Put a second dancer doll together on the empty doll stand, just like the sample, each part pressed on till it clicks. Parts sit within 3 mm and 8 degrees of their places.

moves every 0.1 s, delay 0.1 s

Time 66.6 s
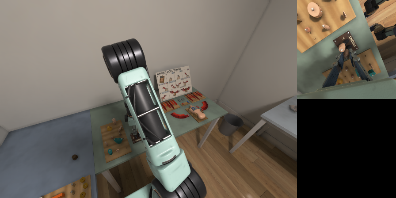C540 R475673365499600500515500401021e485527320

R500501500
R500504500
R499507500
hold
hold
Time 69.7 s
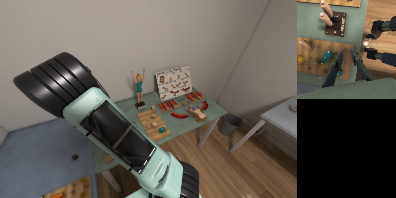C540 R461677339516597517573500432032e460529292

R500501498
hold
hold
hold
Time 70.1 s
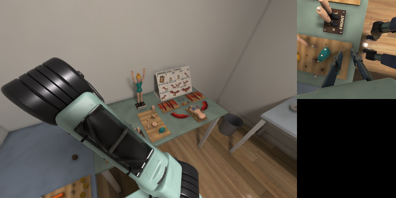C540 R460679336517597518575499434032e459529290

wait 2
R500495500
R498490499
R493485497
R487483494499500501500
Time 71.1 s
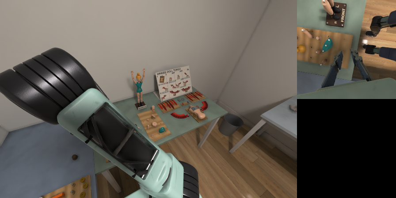C540 R452672332514598515575500433032e463525288

R462514481491504509500
R469512486493503507500
R478508490496502505500
R488505494498501503500
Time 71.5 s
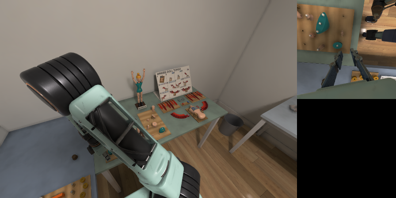C540 R435677324503600502570499429032e462529295

R494502497
R499501499
hold
hold
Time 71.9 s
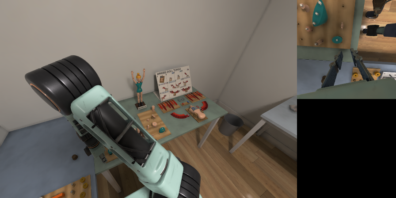C540 R430679322500600499570500428032e461530297

R500500500
hold
hold
R500495500
R500488501
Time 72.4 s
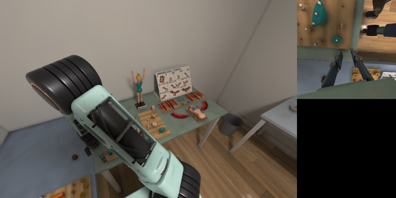C540 R430679322500600499570500428032e461530297

R500480504500502500500
R500476509500504500500e515487498
R501485515499506500500e510494504
R501495523499510500500e502502508
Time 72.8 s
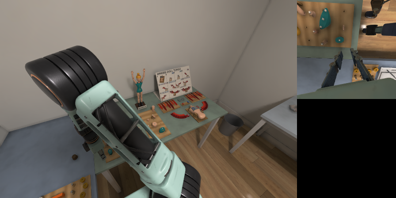C540 R430671324499600499567500425032e466525295

R500502533500517500500e497508513
R501503541500523500500
R502503548500527500500
R501502550500528500500
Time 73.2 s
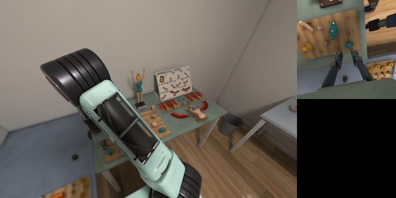C540 R431671340499600499543499409032e465528300

R501501545500524500500
R501500539500518500500
R501500528501512500500
R501500516501506500500
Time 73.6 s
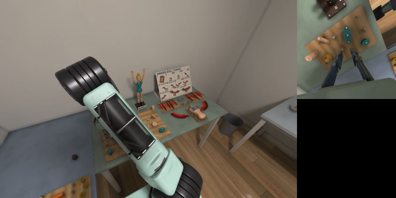C540 R431671357499600498513498401032e463535308

R500500507
hold
R500500500500500500500
hold
hold
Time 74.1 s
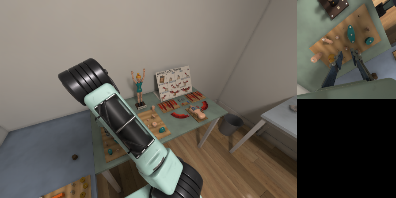C540 R432672361499600499508499400032e462537310

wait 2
R499509500
R499518500
R500525500
R500526501501501501500
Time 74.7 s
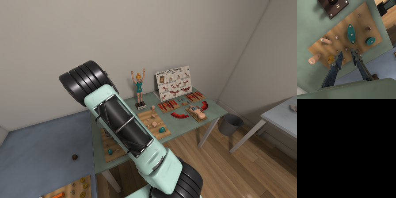C540 R432675361499600499508499400032e461539311

R500521501
R500514500500500500500
R500507499
hold
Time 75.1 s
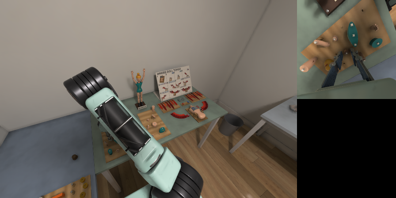C540 R432684361499600499507499400032e459545314

hold
R500500500500500500468
hold
hold
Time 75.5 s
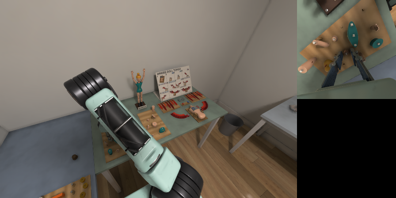C540 R432685361499600499507499400031e458545315

hold
hold
hold
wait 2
R500494500
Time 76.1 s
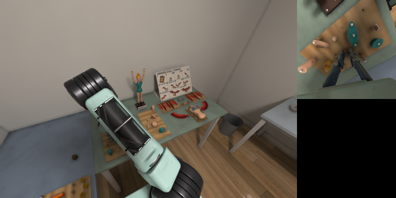C540 R432685361499600499507499400019e458545315

R501486500
R505475500500499500500
R510469501500497500500
R519470502500495500500
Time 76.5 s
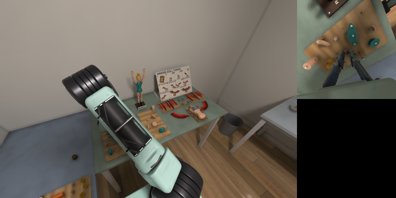C540 R432681361499600499507499400019e460541313

R529475503500494500500
R540477504499491499500
R549475505499488499500
R554473505500487499500
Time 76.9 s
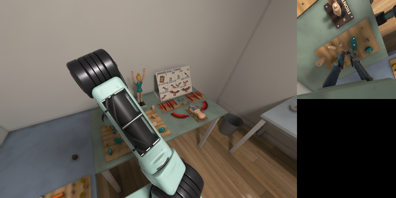C540 R445667363499600499518499402019e470530311

R553473504500487499500
R547475504499489499500
R538480503499492499500
R527486503500495499500
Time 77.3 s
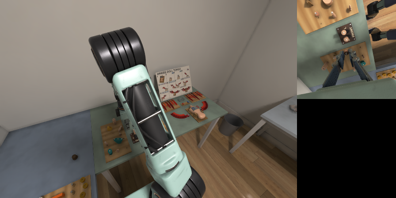C540 R464657364499600499534500406019e486520309

R517492501500497499500
R507497501
hold
hold
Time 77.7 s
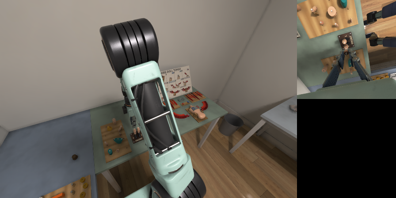C540 R475651365500600499541499409019e491517307

hold
hold
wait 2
R500509500
R500518500
